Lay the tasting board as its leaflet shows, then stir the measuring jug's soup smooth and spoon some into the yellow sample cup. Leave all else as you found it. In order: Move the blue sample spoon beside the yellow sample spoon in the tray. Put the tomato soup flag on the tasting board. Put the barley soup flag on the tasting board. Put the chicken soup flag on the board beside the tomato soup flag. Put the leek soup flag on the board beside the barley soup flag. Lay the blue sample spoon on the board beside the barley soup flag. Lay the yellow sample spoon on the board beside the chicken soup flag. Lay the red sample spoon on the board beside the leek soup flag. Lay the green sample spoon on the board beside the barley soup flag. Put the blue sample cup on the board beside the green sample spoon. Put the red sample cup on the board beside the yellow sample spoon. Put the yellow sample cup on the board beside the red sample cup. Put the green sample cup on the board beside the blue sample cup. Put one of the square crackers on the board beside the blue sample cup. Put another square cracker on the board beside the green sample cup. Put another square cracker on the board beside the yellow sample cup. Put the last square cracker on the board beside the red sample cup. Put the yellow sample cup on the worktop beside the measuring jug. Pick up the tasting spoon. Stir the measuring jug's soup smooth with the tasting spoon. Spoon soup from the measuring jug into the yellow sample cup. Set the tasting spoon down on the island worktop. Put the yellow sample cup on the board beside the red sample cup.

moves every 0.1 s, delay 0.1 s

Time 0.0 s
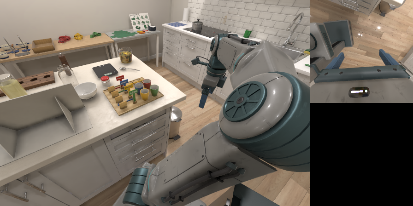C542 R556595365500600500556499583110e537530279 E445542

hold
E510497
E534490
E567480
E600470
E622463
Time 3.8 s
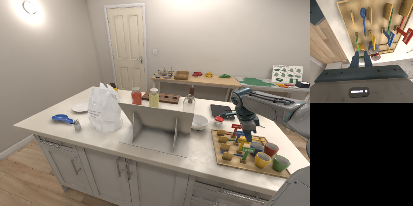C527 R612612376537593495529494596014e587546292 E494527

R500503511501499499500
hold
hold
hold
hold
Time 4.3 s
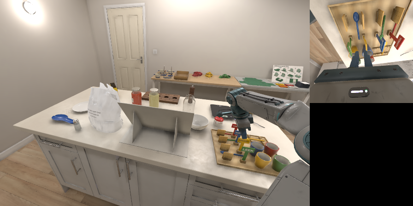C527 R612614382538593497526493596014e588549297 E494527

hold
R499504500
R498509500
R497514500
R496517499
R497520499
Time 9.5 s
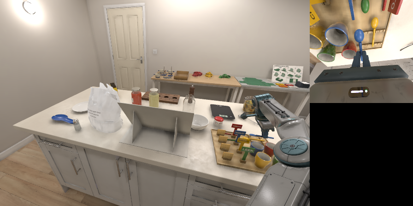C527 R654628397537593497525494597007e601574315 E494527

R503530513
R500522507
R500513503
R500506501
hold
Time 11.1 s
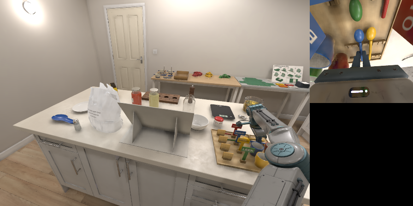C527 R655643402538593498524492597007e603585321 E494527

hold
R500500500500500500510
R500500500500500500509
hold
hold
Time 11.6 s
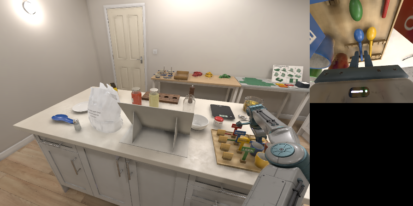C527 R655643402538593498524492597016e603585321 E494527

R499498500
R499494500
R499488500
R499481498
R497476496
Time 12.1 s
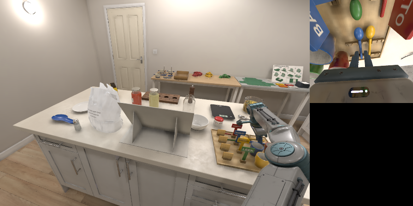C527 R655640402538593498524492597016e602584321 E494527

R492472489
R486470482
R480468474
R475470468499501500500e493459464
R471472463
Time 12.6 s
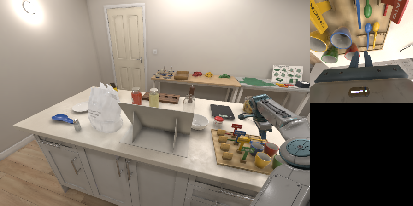C527 R648624393538592498524492597016e601571311 E494527

R469473460
R468475459
R468478460
R468481461500500501500
R470484463
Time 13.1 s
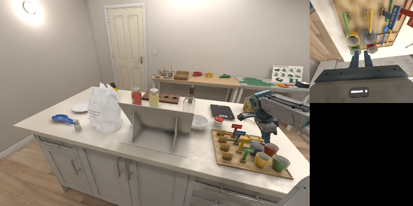C527 R631611371539592497524493597016e594550289 E494527

R476488468
R482492477
R490496488
hold
hold
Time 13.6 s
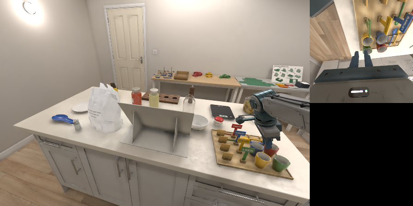C527 R621606359538592498524493597016e583540275 E494527

hold
hold
R500495500e497494501
R500487500e497486501
R499479500e499480500
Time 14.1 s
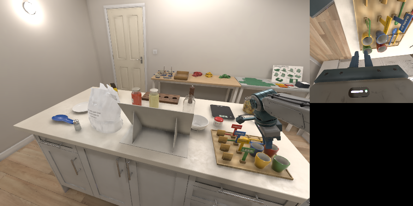C527 R622606359538592497524493597016e583540275 E494527

R500475500e500478499
R500475500e500478500
R500477500e499478500
R500481500e500479500
R500488500e502483500
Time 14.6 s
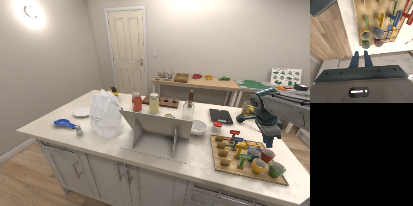C527 R622604359538592497524493597016e582540275 E494527

hold
hold
hold
hold
hold
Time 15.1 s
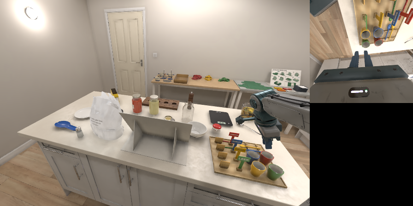C527 R621606359538593497524493597016e583539275 E494527

hold
R500498499
R499496498501501500500
R499494497503503501500
R498492497504504501500
R498489496504504501500e496497491
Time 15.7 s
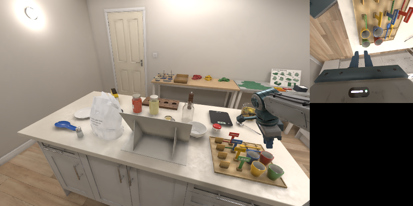C527 R621604358537593499527490596016e582539273 E494527

R496487495505505501500e495497489
R496485494506507501500e493495487
R495483493507508501500e490494487
R493482493507508501500e488493485
R492480492508509501500e486493485
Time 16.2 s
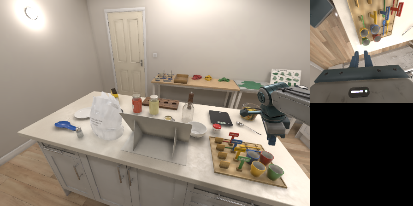C527 R619596355536593505538481590016e578536267 E494527

R490479493508509501500e484493485
R489480493508510501500
R488480494509511502500
R486480495509511502500
R485481495508511502500e477493491
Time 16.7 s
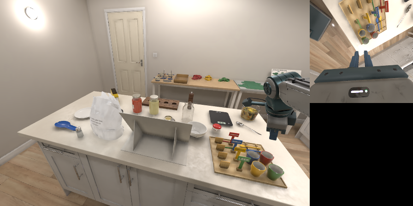C527 R613585351535593514555468577016e569532259 E494527

R483484497507511502500e475492494
R482486499507512502500e475493496
R482489500507512502500e475494498
R481492502507512503500e475494501
R481495504506512504500e476494504
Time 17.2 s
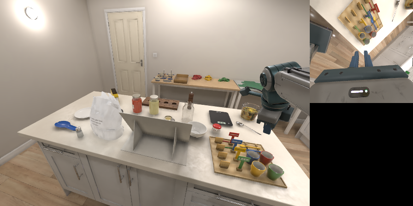C527 R604577350535592519571461558016e556528256 E494527

R482499506505512504500e478495507
R483503507504512504500e479496509
R483506508504512505500e481497512
R485509510504512505500e483498514
R487512510503512506500e486498515
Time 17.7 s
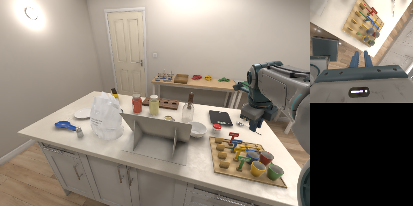C527 R594578354532593519586463536016e544526260 E494527

R488515510502512507500e489499516
R489517511502512507500e491499517
R491518511502512507500e494500517
R492518510502512507500e496500516
R493519509501512507500
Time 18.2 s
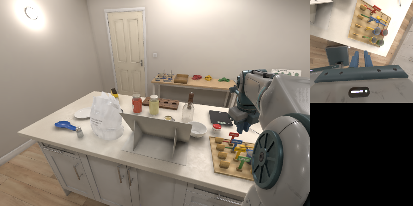C527 R588587359524596517595473514016e538525269 E494527

R495519508501511507500
R495519508501510508500
R496518506501510508500
R497516506501510507500
R498515505501509506500e506502510
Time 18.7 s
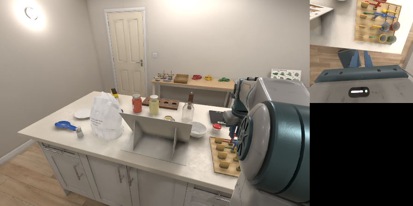C527 R585597363514598514599487493016e538526277 E494527

R498514505500508506500e508502508
R499513504500507506500
R499510504501506505500
R498508503501505504500
R499506501500504503500
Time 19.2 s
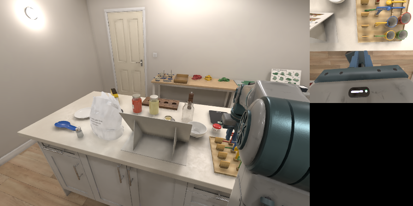C527 R584604366506599513598497480016e541527282 E494527

R500504501500503502500
R500502501
hold
hold
hold
B499500497
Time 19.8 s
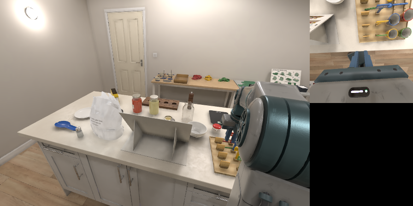C527 R584606366504599513597500476016e542527283 E494527

B498500489
B497500479
B496500469
B494500460
R501500499 B493500452
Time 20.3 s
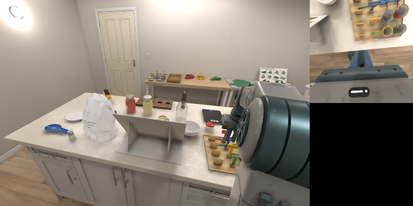C527 R584606366504599513597499476016e541527283 E494527

B492500445
B491501439
B489501433
B489501428
B488501424
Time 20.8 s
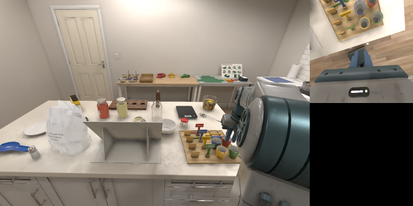C527 R584606366504599513597500476016e541527284 E494527

R501500500 B488501421
B487501419
B487501418
B488501418
R500500500500501500500 B488501419
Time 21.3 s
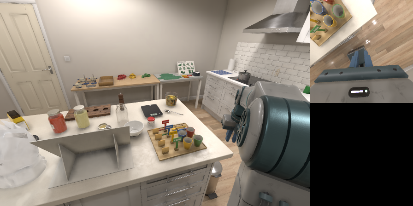C527 R585606366504599513597500476016e541527284 E494527

B488501421
B488501425
B489501430
R499500500 B490501435
B491501441
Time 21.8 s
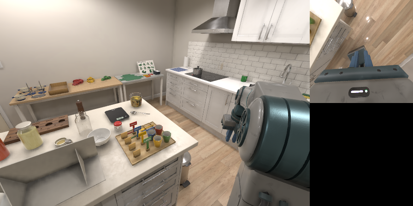C527 R585606366504599513597500476016e541527284 E494527

B492501449
R499500501 B493501457
B495501465
R499500500500499500500 B496501474
B497500483
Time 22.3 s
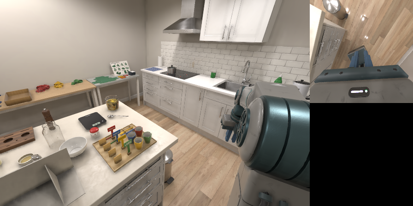C527 R584606366504599513597500476016e541527283 E494527

R499500500 B499500492
B503500494
B510500488
R500500501 B518500476
R501500501 B527500463
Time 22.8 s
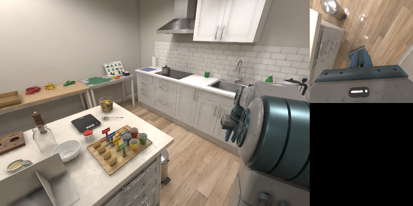C527 R584606366504599514597500476016e542527282 E494527

B535499452
B543498442
R501501501 B549497434
B553496428
R501500500 B557496424
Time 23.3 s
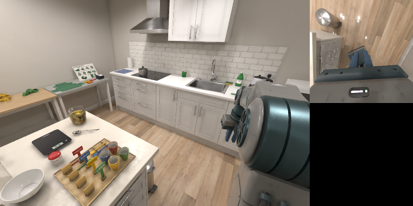C527 R584606366504599513597500476016e541527280 E494527

B560495421
B562495419
B562495419
B561495423
B558495426
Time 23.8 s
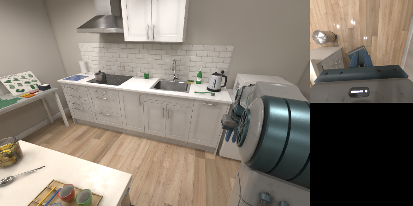C527 R584606366504599513597500476016e541527280 E494527

R501500500 B555496431
B550496438
B544497445
R500500499 B537497455
B529498466
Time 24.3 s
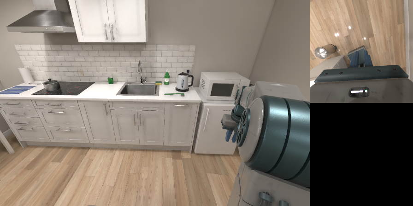C527 R585606366504599513597500476016e541527281 E494527

B521498476
R499499499 B512499487
R498499500 B505499495
B504499501
B509499503
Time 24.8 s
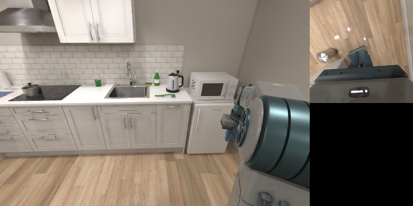C527 R584606366504599513597500476016e542527283 E494527

B515499507
B521499511
R500500500 B527499516
B533500521
B538500526
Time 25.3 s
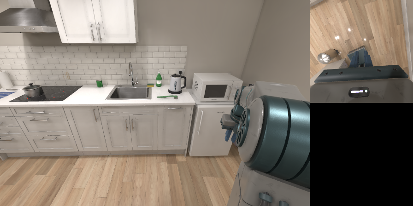C527 R584606366504599514597500476016e542527281 E494527

B543501528
B548501530
B553502532
B557502533
R499500501 B560502534
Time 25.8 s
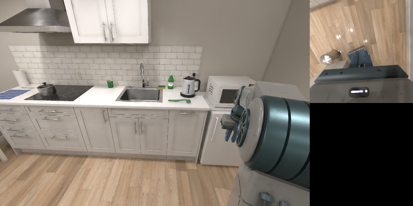C527 R584606366504599513597500476016e542527283 E494527

B563503534
B566503536
B569503536
B571504535
B572504536
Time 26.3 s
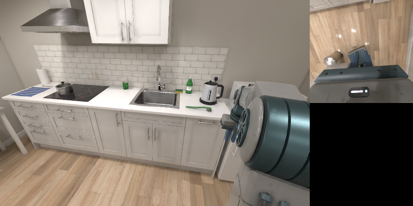C527 R584606366504599513597500476016e542527279 E494527

B573504534
B574504533
B574504533
B573503532
B572503531
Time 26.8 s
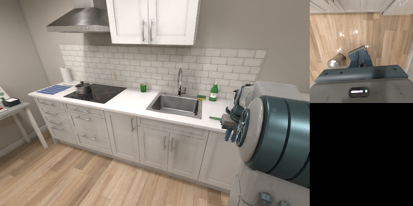C527 R584606366504599513597500476016e542527279 E494527

B571503531
B569503531
B567503529
R500500499 B564503528
B560502526
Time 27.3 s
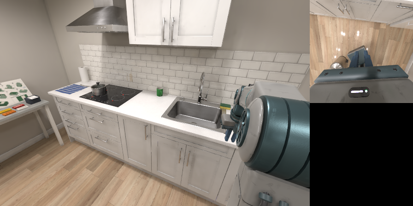C527 R584606366504599513597500476016e542527283 E494527

B556502524
B553502523
B549502521
B544501518
R501500499 B538501515
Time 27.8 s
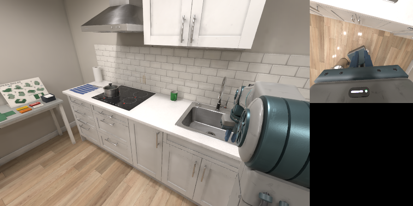C527 R584606366504599513597500476016e542527280 E494527

B533501513
B528501511
B523501507
B517500504
B510500502
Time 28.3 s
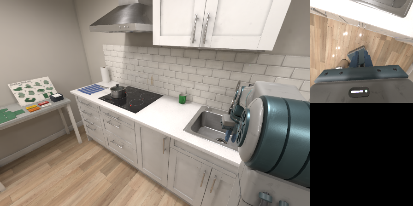C527 R584606366504599513597500476016e542527282 E494527

B505500502
B504500506
B510501514
B518501524
B527501532
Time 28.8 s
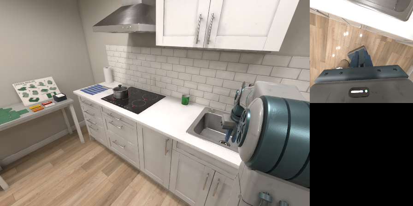C527 R584606366503599514597500476016e542527282 E494527

R499500501 B535501538
B542502546
B548502555
R499500501 B554503562
R499500501 B559504569
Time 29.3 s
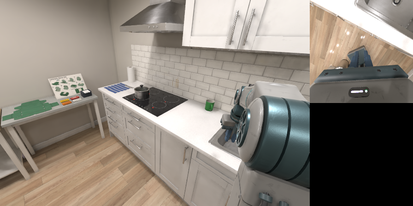C527 R584606366503599513597500476016e542527280 E494527

B563504574
B565505576
B566505579
R499500500 B567505580
B566505578
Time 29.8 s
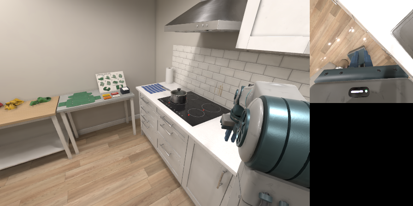C527 R584606366503599513597500476016e543527279 E494527

B565505577
B562505573
B558504568
B553504562
B548503555
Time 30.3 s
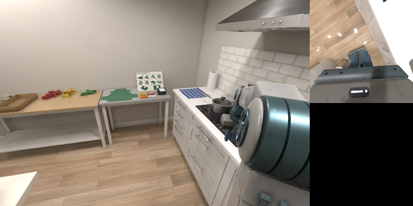C527 R584606366504599513597500476016e543527280 E494527

B541503547
B534502537
R501499498 B527501528
B519501516
R502500499 B510501508
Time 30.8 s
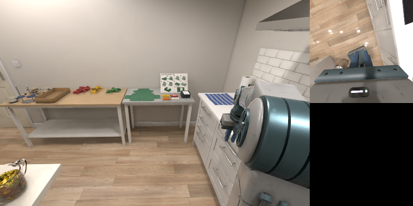C527 R584606366504599513597500476016e542527281 E494527

hold
B502501502
B506501505
B511501508
B516501508
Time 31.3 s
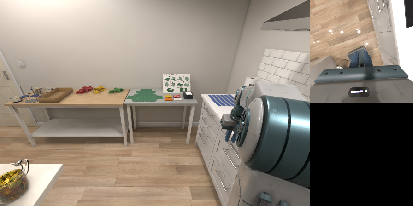C527 R584606366504599513597500476016e542527283 E494527

B520501507
B523501506
B526501507
B530501508
B534500508
